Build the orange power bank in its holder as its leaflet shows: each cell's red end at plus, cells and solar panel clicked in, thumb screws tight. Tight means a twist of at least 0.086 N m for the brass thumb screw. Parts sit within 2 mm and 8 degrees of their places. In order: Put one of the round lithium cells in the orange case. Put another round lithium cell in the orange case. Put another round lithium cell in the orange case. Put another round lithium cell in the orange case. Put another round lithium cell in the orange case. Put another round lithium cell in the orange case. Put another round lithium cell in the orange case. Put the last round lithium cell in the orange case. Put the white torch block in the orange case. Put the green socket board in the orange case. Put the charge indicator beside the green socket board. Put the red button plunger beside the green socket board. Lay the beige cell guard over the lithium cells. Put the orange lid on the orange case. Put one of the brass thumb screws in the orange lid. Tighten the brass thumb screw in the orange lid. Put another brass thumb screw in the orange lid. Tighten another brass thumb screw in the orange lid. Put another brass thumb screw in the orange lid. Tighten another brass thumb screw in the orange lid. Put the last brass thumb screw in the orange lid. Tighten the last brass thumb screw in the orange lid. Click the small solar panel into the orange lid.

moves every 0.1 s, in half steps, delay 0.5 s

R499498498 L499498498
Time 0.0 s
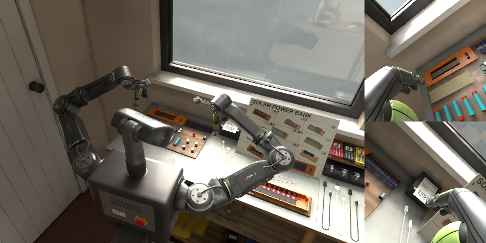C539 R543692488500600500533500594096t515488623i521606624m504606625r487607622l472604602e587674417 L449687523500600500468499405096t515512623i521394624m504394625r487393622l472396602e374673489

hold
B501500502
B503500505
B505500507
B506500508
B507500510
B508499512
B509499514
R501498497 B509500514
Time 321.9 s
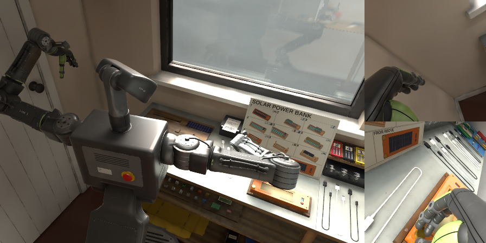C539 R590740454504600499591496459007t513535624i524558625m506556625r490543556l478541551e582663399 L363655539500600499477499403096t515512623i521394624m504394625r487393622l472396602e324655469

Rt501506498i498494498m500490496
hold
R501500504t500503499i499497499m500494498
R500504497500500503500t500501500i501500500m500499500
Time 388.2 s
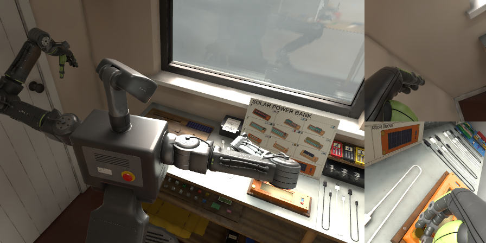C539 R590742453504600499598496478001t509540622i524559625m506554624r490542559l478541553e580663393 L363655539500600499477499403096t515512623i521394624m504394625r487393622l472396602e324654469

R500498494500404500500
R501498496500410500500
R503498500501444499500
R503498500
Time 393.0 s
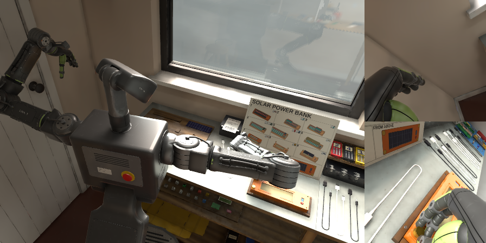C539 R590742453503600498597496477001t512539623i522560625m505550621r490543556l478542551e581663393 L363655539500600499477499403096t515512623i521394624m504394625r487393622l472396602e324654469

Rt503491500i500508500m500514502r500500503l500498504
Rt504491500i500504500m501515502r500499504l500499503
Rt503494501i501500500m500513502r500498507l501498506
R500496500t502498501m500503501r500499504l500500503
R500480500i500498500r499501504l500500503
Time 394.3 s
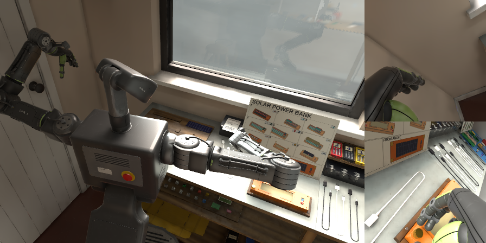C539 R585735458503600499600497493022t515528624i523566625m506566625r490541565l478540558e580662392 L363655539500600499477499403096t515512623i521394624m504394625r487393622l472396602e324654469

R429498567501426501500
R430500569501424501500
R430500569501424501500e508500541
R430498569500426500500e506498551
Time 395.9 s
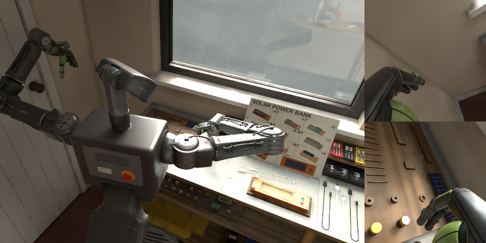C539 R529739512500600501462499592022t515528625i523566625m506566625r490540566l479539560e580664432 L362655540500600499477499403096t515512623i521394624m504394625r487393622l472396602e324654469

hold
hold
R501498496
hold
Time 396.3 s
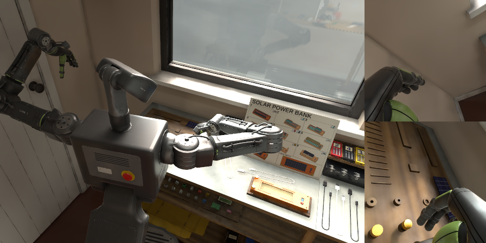C539 R529739513500600502460499592022t515528625i523566625m506566625r490540566l479539560e580664433 L362655540500600499477499403096t515512623i521394624m504394625r487393622l472396602e324654469

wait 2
R483506500
R469516503
R469524503
R479524502
R492514500
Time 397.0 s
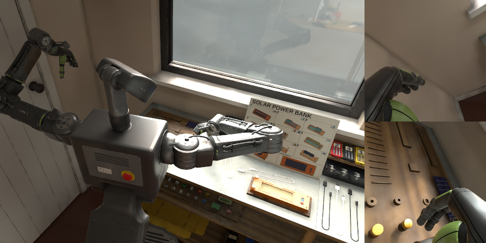C539 R529739512500600502460499592022t515528625i523566625m506566625r490540566l479539560e580664433 L363655540500600499477499403096t515512623i521394624m504394625r487393622l472396602e324654469

R499504499
hold
hold
Rt500505500i500496500m500495500
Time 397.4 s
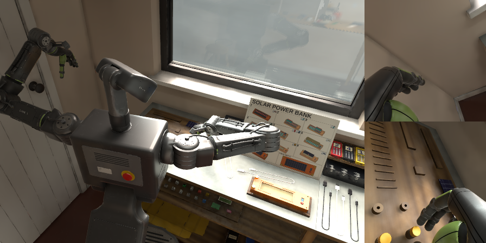C539 R523743513500600501460499592022t515528625i523566625m506566625r490540566l479539560e579667437 L362655540500600499477499403096t515512623i521394624m504394625r487393622l472396602e324654469

hold
Rt500505500i500495500m500495500
Rt500505500i500495500m500495500
Rt500505500i500495500m500495500
Rt500500499i500495500m500499500
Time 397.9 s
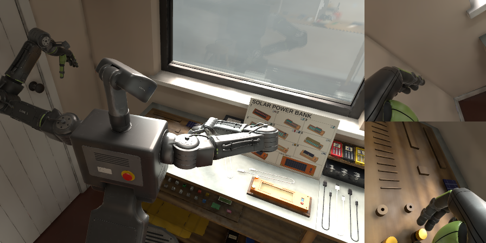C539 R523745513500600502460499592022t515528625i523565625m506566625r490540566l479539560e578668438 L363655540500600499477499403096t515512623i521394624m504394625r487393622l472396602e324654469

Rt500503499i500499500m500498499
Rt501508497i500498499m500497498r500500499l500501499
Rt501513496i499497498m500495497r500500497l501500497
Rt501510497m500496498
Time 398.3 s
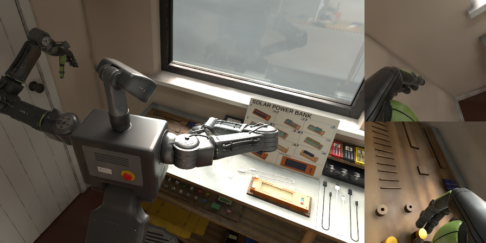C539 R523745513500600502460499592011t515534625i523560625m506559626r490540566l479539560e579668438 L362655540500600499477499403096t515512623i521394624m504394625r487393622l472396602e324654469

Rr500500497l501500497
Rr500500497l501500497
Rt500508498r500500497
Rr500500497l500500498
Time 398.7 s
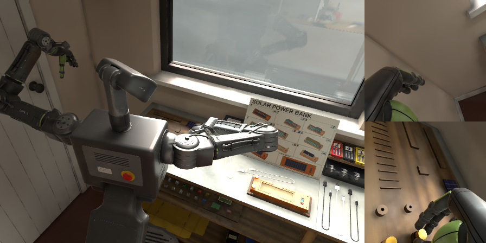C539 R523745513500600502460499592009t515534624i524558626m507559625r490540566l479539559e578668438 L362655540500600499477499403096t515512623i521394624m504394625r487393622l472396602e324654469

hold
R500484497r500501497l500501498
R500460497e504478493
R501444499e504468493
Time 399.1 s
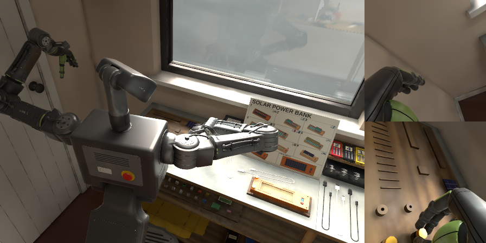C539 R523745513500600502460499592008t515535624i524558625m507559625r490540562l479539555e578668438 L362655540500600499477499403096t515512623i521394624m504394625r487393622l472396602e324654469

R500442497r499501499l500501499
R501456496
R501478499
R501494499r500501499l500501499
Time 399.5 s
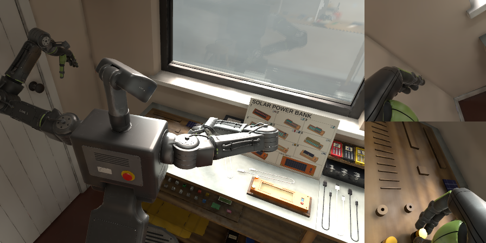C539 R523742513500600502460498592008t515535624i524558625m507559625r490541559l479540553e579666437 L363655540500600499477499403096t515512623i521394624m504394625r487393622l472396602e324654469

hold
hold
B499497500
B497487500
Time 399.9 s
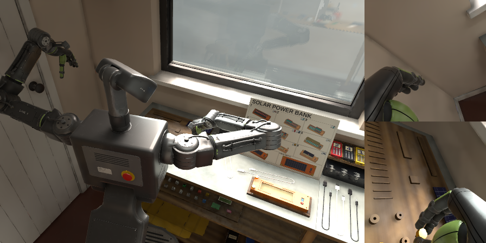C539 R523732513500600502460498592008t515535624i524558625m507559625r490542557l479541552e580661435 L362655540500600499477499403096t515512623i521394624m504394625r487393622l472396602e324654469

B495473500
B492460500
B489450500
B488445501
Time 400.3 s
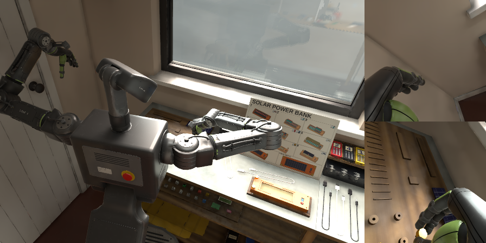C539 R523732513500600502460499592008t515535624i524558625m507559625r490542557l478542551e580661435 L363655540500600499477499403096t515512623i521394624m504394625r487393622l472396602e324654469

B488442501
B488444500
B490451500
B492459500
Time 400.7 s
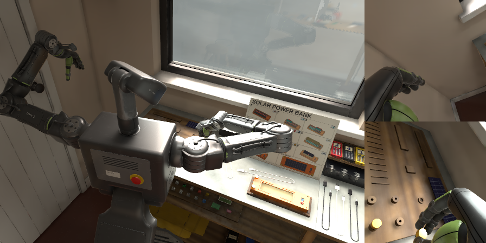C539 R538732506500600502460499592008t515535624i524558625m507559625r490542557l478542551e594661427 L378655533500600499477499403096t515512623i521394624m504394625r487393622l472396602e339654462

B494472500
B497486500
hold
hold
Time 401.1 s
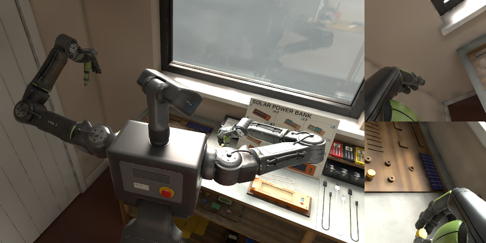C539 R560732495500600502460498592008t515535624i524558625m507559625r490542557l478542551e616661418 L400655522500600499477499403096t515512623i521394624m504394625r487393622l472396602e361654451

hold
hold
hold
hold
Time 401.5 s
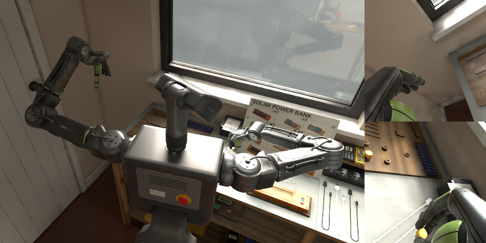C539 R567732492500600502460498592008t515535624i524558625m507559625r490542557l478542551e624661415 L407655518499600499477499403096t515512623i521394624m504394625r487393622l472396602e368654447

hold
hold
R501498496500498500500
R517498480500486500500
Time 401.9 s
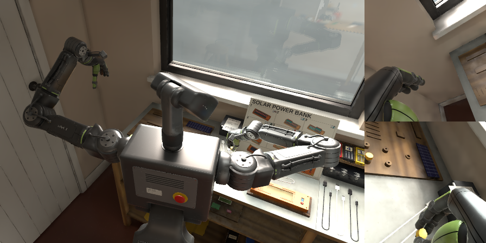C539 R566732492500600502460498592008t515535624i524558625m507559625r490542557l478542551e623661415 L406655519500600499477499403096t515512623i521394624m504394625r487393622l472396602e368654448

R534500463500474500500
R546500450500464500500
R552500444501458499500
R555500442503454500500t501509497m499495498
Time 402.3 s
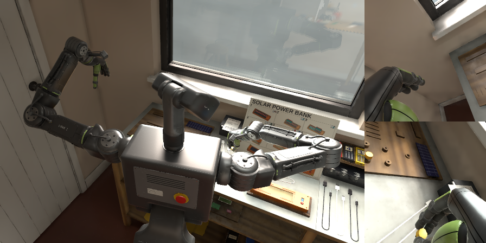C539 R567732492500600502459499591008t515535624i524558625m507559625r490542557l478542551e624661414 L406655519500600499477499403096t515512623i521394624m504394625r487393622l472396602e368654448

R559502434500450500500t501511497i499495499r500501499
R560502430500446500500t501512497m499494498
R566502424500440500500i499495498
R576502414500432500500
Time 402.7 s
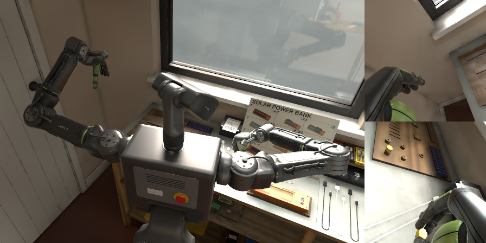C539 R575732483500600501438499578008t515535624i524558625m507559625r490542557l478542551e626661402 L406655519500600499477499403096t515512623i521394624m504394625r487393622l472396602e368654448

R581502409497426500500
R584504403497424500500
R585504402499422499500
R584504403497424497500
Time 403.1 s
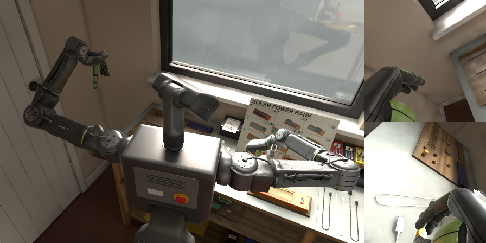C539 R589733468498600502412498548007t515536624i523558625m506559625r490543556l478542551e627663389 L406655519500600499477499403096t515512623i521394624m504394625r487393622l472396602e368654448

R585504404496424499500
R587502403496422499500
R583502407496424496500
R577504410496430496500
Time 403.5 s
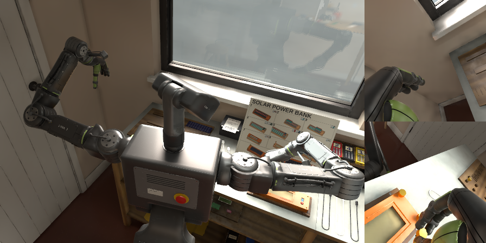C539 R607734448497600501400497494007t516536625i523558625m506559625r490543556l478542551e626663384 L406655518500600499477499403096t515512623i521394624m504394625r487393622l472396602e368654448

R564510426496442496500t500510496
R545518452497460497500
R527518473497476497500
R511510489
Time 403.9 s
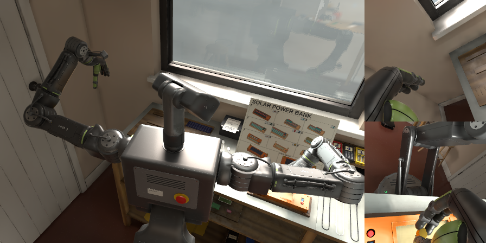C539 R625734428497600499419497442007t516536625i523558625m506559625r490543556l478542551e626663380 L407655518500600499477499403096t515512623i521394624m504394625r487393622l472396602e368654448

R503502497t499509498
Rt499507498i500497499m500495498
hold
hold
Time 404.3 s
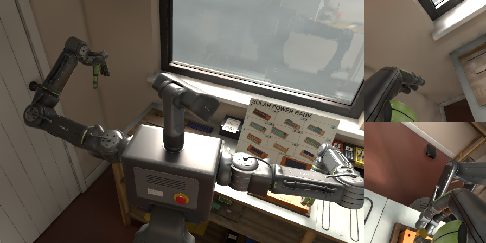C539 R635737416498600497440497420007t515536624i523558625m506559625r490543556l478542551e626663377 L406655518500600499477499403096t515512623i521394624m504394625r487393622l472396602e368654448

hold
R499498501
hold
Rt500508498
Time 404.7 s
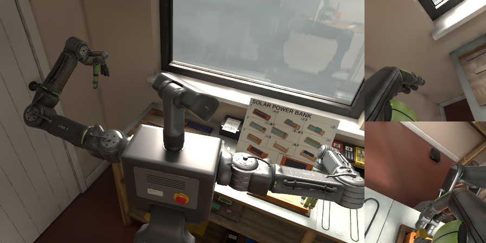C539 R635738416499600496441496419008t515535624i524558625m506559625r490543556l478542551e626663377 L406655518500600499477499403096t515512623i521394624m504394625r487393622l472396602e368654448

Rt500509497i499497499
hold
R499500499i499496499
R499504499501500501500m500494497
R500508500504500501500t500509497
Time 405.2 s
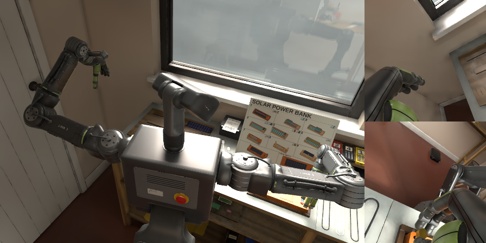C539 R635738416499600496441496419008t515535624i524558625m506559625r490543556l478542551e626663377 L406655518500600499477499403096t515512623i521394624m504394625r487393622l472396602e368654448

R500508500504500501500t500510497
R499508499
hold
R500500500
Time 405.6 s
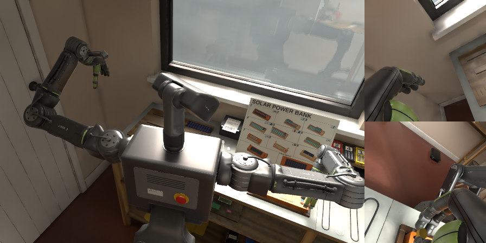C539 R635738416499600497441497419007t515536624i524558625m506559625r490543556l478542551e626663377 L406655518500600499477499403096t515512623i521394624m504394625r487393622l472396602e368654448

Rt500511497
Ri499496499
hold
hold
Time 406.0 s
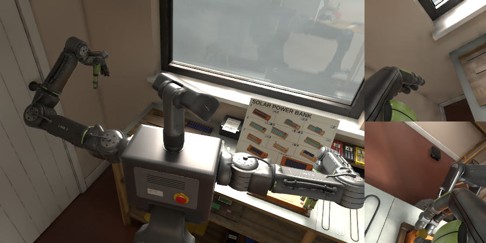C539 R635740416498600498441498419007t515536624i524557625m506558625r490543556l478542551e626663377 L406655518500600499477499403096t515512623i521394624m504394625r487393622l472396602e368654448

hold
hold
hold
hold
R501500499500520500500
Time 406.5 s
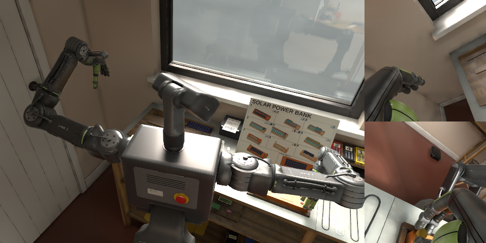C539 R635740416498600499441498419007t515536624i524558625m506559625r490543556l478542551e626663377 L406655518500600499477499403096t515512623i521394624m504394625r487393622l472396602e368654448

R501500499500542500500
R501500499500552500500
R501500499500554500500
R501500496500552500500e496502479
R500500497501556499500
R500500497501572499500
R500500497500590500500
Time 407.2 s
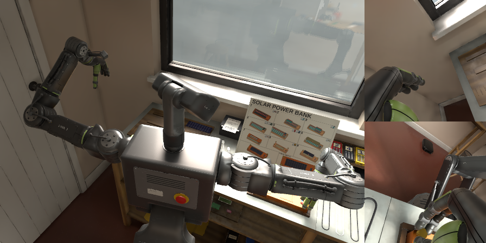C539 R635740416498600499426498433007t515536624i524558625m506559625r490543556l478542551e625663376 L406655518500600499477499403096t515512623i521394624m504394625r487393622l472396602e368654448

R500500497500598500500e470526422 Le499500501
R499500496501600499500i499495498m500492497
R496500499503610500500
R496500499503604500500e445518413
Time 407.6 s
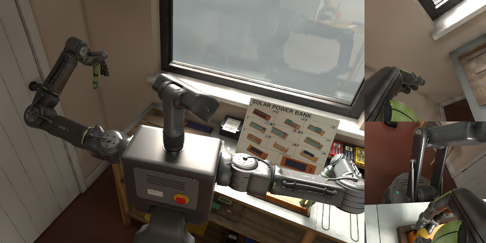C539 R635741416499600500405499469007t514536624i524557625m506559625r490543556l478542551e624663370 L406655518500600499477499403096t515512623i521394624m504394625r487393622l472396602e368655448

R496500499501600499500
R497500500501600499500
R497500500501600499500e444486437
R497500500501594499500
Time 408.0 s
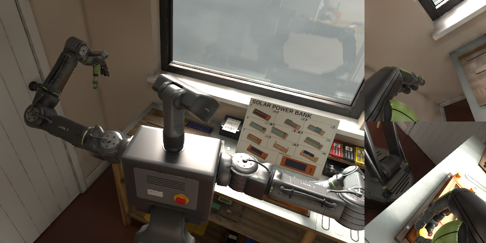C539 R635741415499600501409499541007t514536624i524557625m506559625r490543556l478542551e616667352 L407655518500600499477499403096t515512623i521394624m504394625r487393622l472396602e368655448

R499498501501574499500t502510497
R499498501501550499500
R500498503501538499500e499462501
R500498503500536500500t502509497m500493497
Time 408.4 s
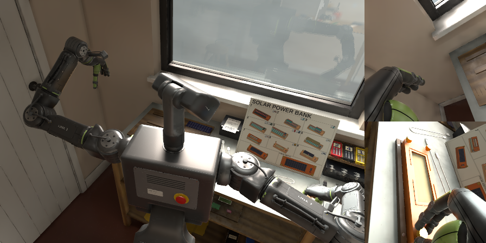C539 R634741415501600501462500592007t514536624i524557625m506559625r490543556l478542551e605666337 L406655518500600499477499403096t515512623i521394624m504394625r487393622l472396602e368654448

R499498501500536500500t501507498i499497499m500495498e507458513
R497498503500536500500t501508497m500494497e499486501
R497496503501540501500
R499496504501542501500t501510497i499496499
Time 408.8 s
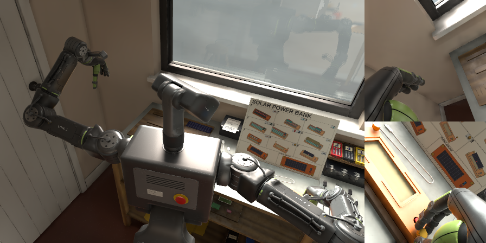C539 R634741415502600500511500599007t515536624i524557625m506559625r490543556l478542551e602656334 L406655518500600499477499403096t515512623i521394624m504394625r487393622l472396602e368654448

R501494504501542499500t501511497
R501494504500544497500i499495498
R500496506499562499500
R501496507500584500500m500493497e499592513
